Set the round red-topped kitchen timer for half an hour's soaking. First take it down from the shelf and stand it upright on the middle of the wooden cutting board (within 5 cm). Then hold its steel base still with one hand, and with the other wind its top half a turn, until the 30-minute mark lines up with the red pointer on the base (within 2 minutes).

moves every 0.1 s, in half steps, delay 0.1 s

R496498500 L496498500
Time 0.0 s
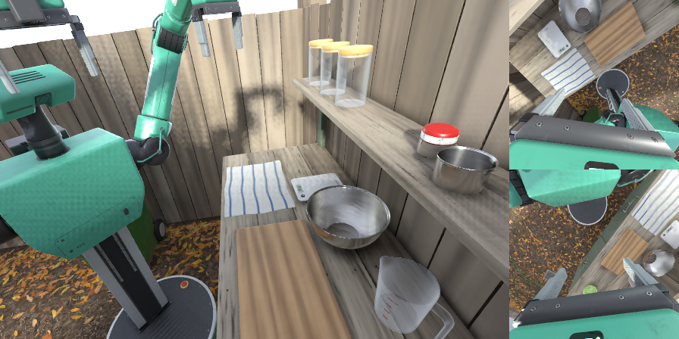C533 R411518352500600500564500577110e334498314 L476519416500600500436500423110e425507481

L500500496
L507502492499500497500e518506498
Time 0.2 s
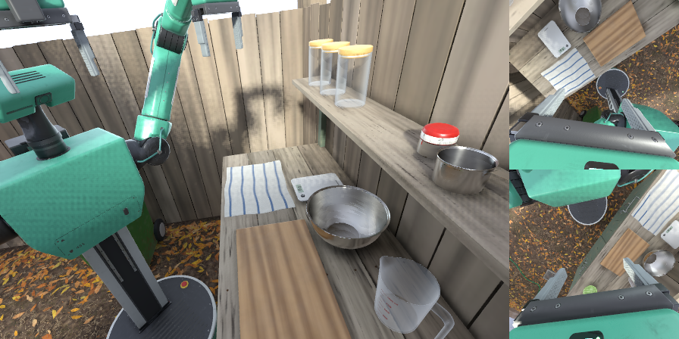C533 R411518352500600500564500577110e334498314 L476519416500600500436500423110e425507481

R496500499 L522504483496502494500e537514499
L536510475494502493497e555524498
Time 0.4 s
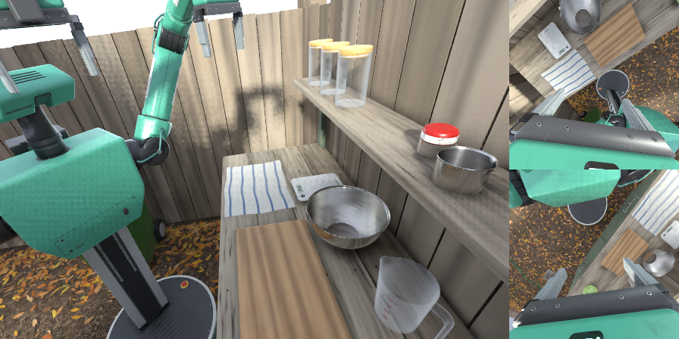C533 R411518352500600500564500577110e334498314 L480520414503600498435500424110e428509481

L553516463491502490500e558524488
L570520452488504487495e553518480
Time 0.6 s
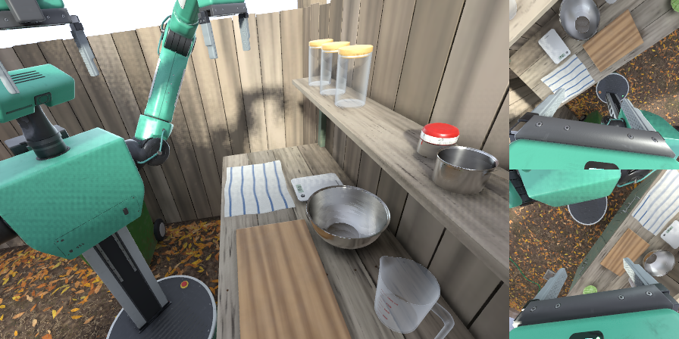C533 R411518352500600500564500577110e334498313 L484521411505600496435500424107e435511480

L584524440485506483500e554516472
L595528434484506481497e556518466
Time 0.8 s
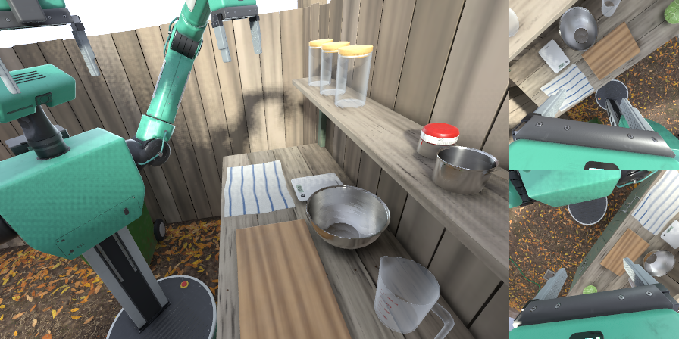C533 R411518352500600500564500577110e334498313 L494524405510599490433500426105e440513477

L603528429482504480500e560522463
L606530428482506480500e567530462
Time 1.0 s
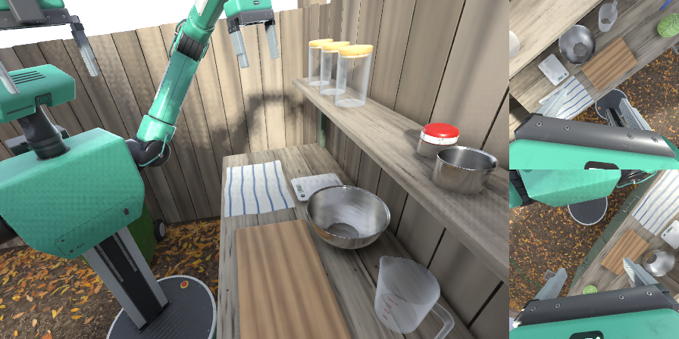C533 R411518352500600500564500577110e334498313 L505527398517597484432500427102e446515473

L608530428482506480500e567536462
L608530428480506479496
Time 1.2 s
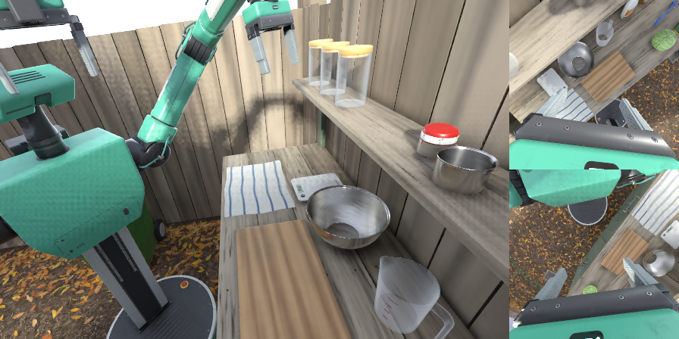C533 R411518352500600500564500577110e334498314 L520531388524594476430500429098e453519469

L609532431480506479500
L607534435480506479500
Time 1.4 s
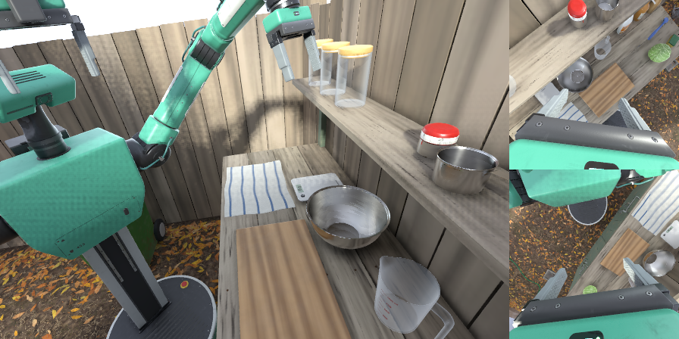C533 R412518352500600500564500577110e334498314 L529534383529591471429500430098e459522465

L608536439480506479500
L610538444478506479495
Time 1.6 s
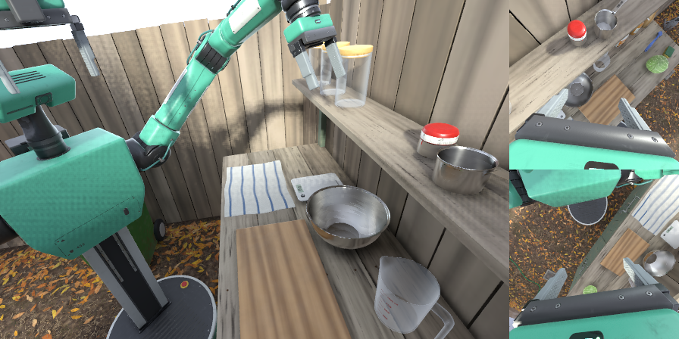C533 R411518352500600500564500577110e334498314 L541538376534587464427500432098e463525460

L611542451478506480500
L613548458478506480500
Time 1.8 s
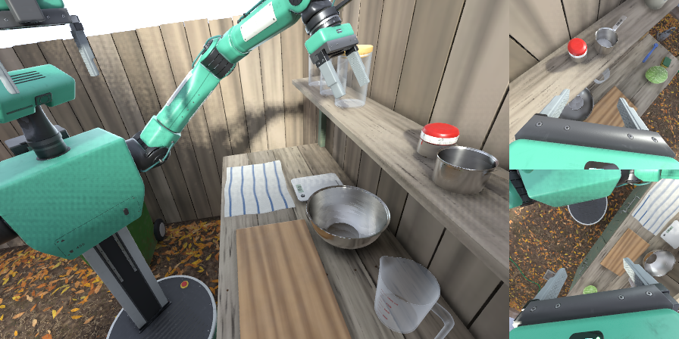C533 R411518352500600500564500577110e334498314 L553543371539581456426500433093e469530457

L604546466481504482500
L592542474483504483497
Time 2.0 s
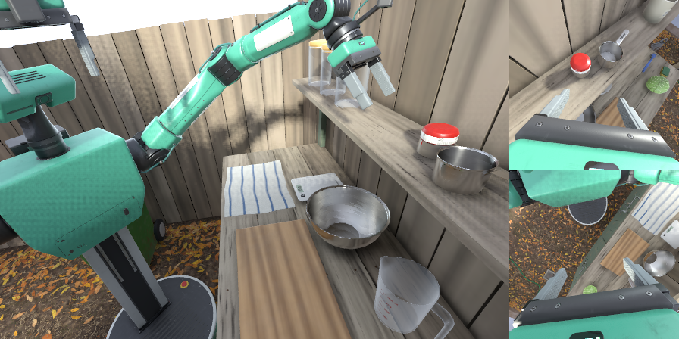C533 R412518352500600500564500577110e334498314 L567550366543574449424500435090e473535453

L576536482484504485500
L558530488487504489500
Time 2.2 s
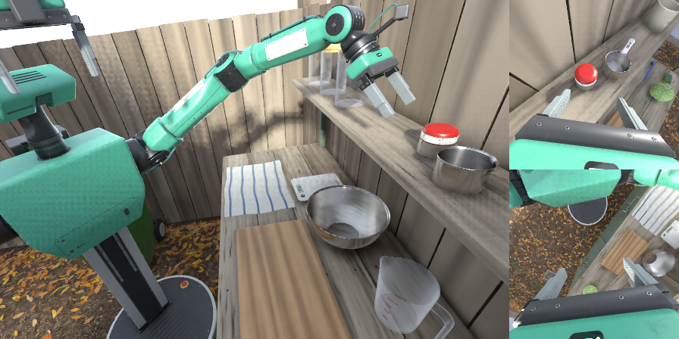C533 R411518352500600500564500577110e334498314 L574553365545570445423500436090e477540450

L539520494490502492500
L523512496494500493500
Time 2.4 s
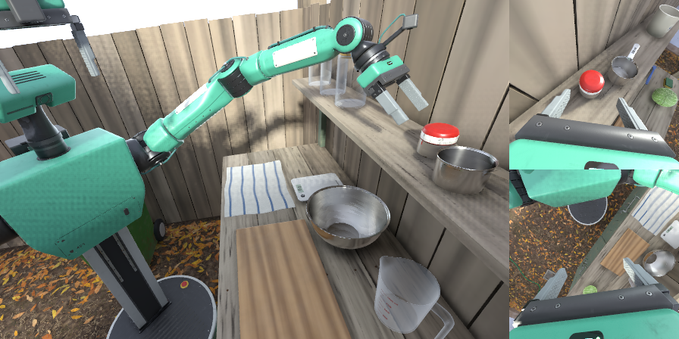C533 R411518352500600500564500577110e334498314 L579556364547567443423500437090e479543449

L510504497
hold
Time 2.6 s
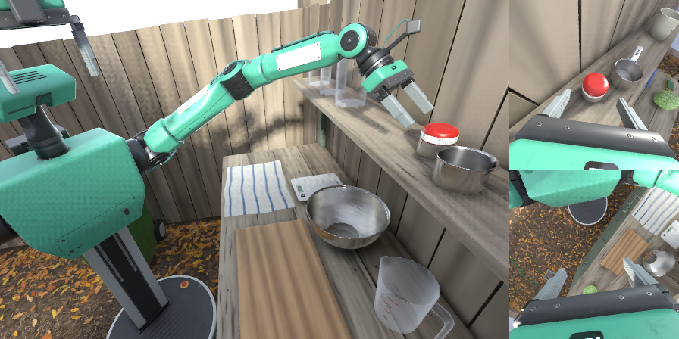C533 R411518352500600500564500577110e334498314 L581557364548566442423500436090e480544448

L496496499
hold
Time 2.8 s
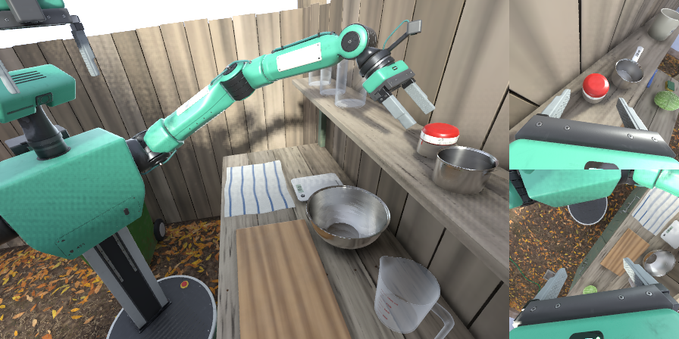C533 R411518352500600500564500577110e334498314 L581557364548566442423500436090e480544448

hold
L496498500
hold
L497502497
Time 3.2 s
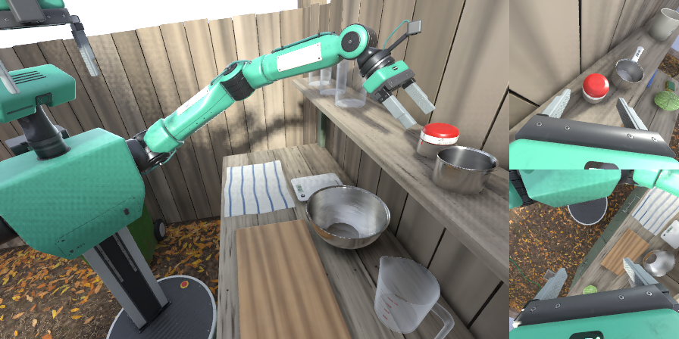C533 R411518352500600500564500577110e334498314 L581557364548566442423500436090e480544448

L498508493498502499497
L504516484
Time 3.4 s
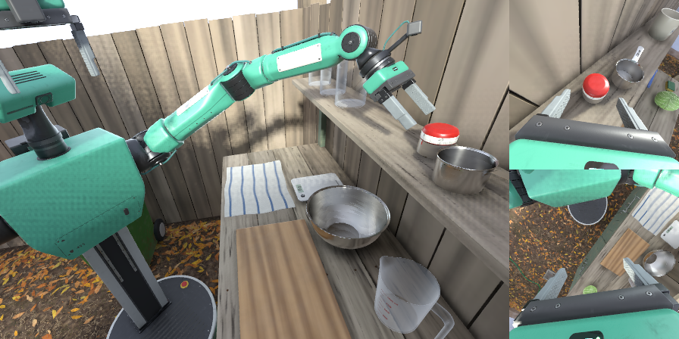C533 R411518352500600500564500577110e334498314 L581558363548565441423500437087e480545448

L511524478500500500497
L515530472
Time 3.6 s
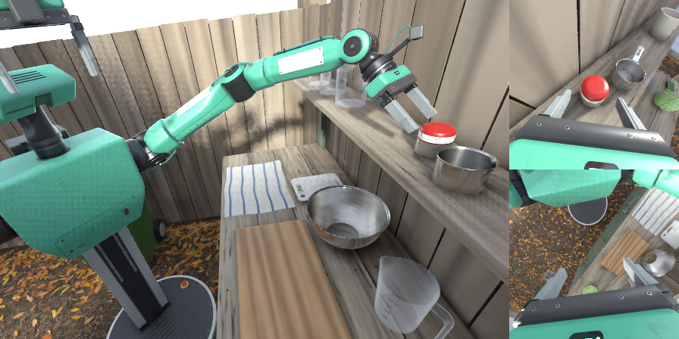C533 R411518352500600500564500577110e334498314 L583560361548565441422500437084e481546445

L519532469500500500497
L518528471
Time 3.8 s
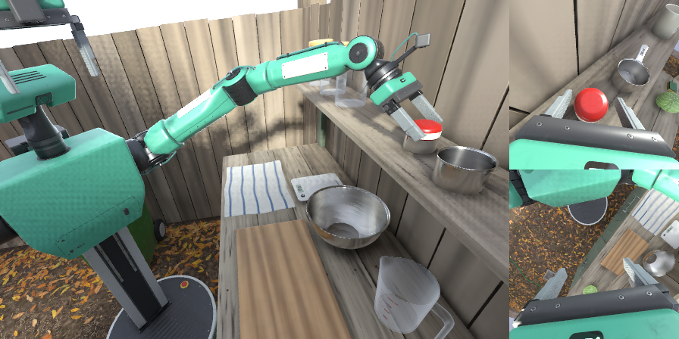C533 R411518352500600500564500577110e334498313 L585564358547566441422499437081e483549441

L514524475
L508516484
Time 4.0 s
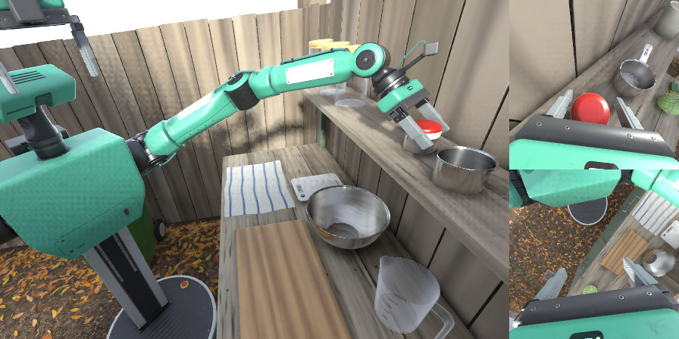C533 R411518352500600500564500577110e334498314 L587567355547565441422499437081e484551437

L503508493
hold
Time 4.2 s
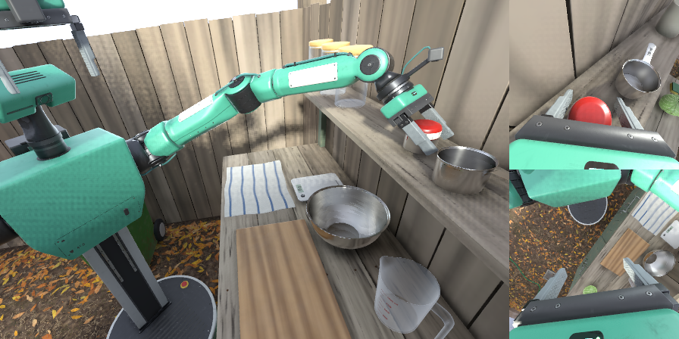C533 R411518352500600500564500577110e334498314 L588569354547565441422499437081e484552435

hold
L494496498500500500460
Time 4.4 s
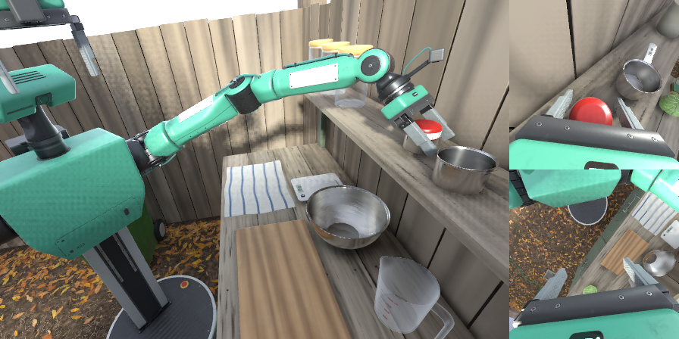C533 R411518352500600500564500577110e334498314 L588569354547565441422499437081e484552435

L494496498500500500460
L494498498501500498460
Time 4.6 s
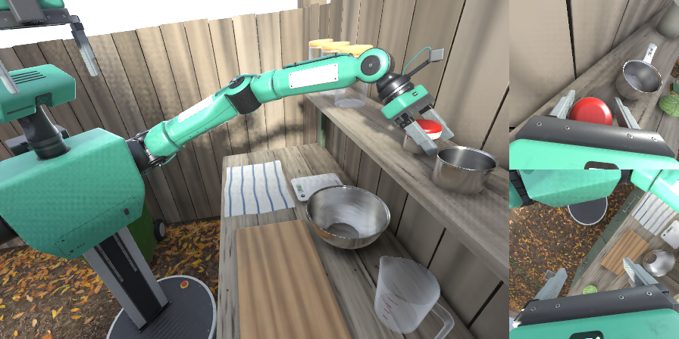C533 R411518352500600500564500577110e334498314 L588568354547565441422499437061e484552435

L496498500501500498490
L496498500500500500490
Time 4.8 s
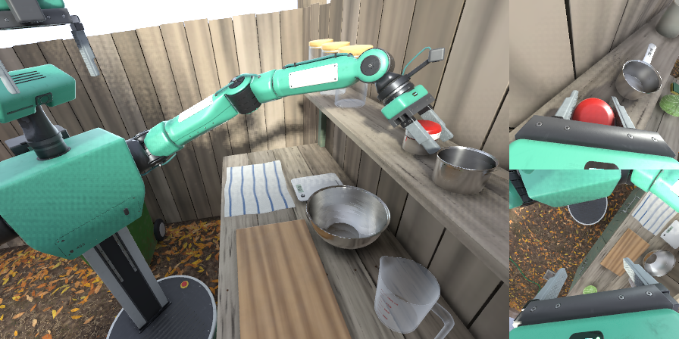C533 R411518352500600500564500577110e334498314 L588568354548565441422500437061e484552435

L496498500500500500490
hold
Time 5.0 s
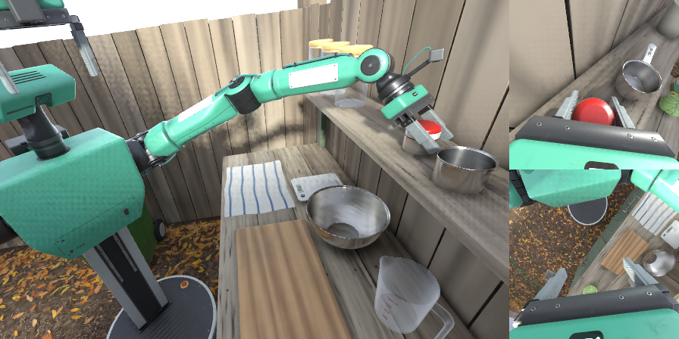C533 R411518352500600500564500577110e334498314 L588568354548565441422500437061e484552435

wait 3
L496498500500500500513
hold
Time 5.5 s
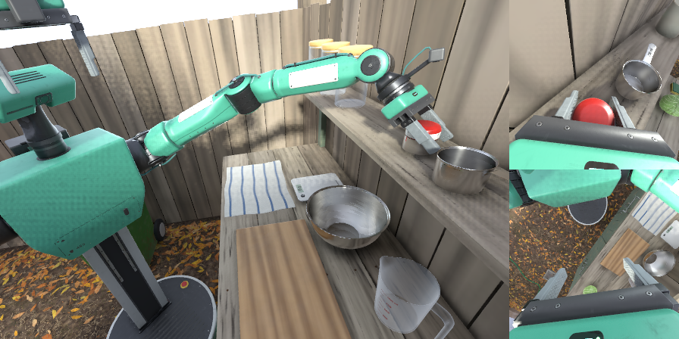C533 R411518352500600500564500577110e334498314 L588568354547565441422499437064e484552435

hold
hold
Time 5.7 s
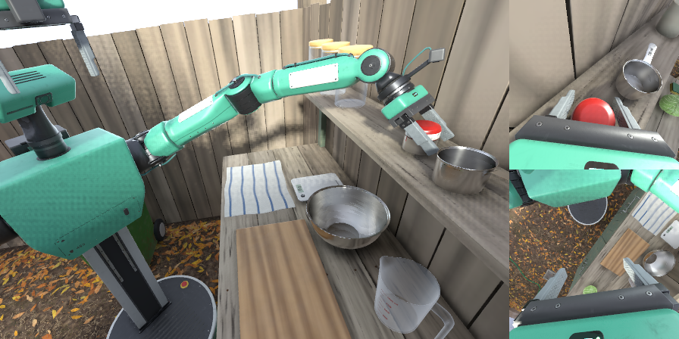C533 R411518352500600500564500577110e334498314 L588569354547565441422499437074e484552435

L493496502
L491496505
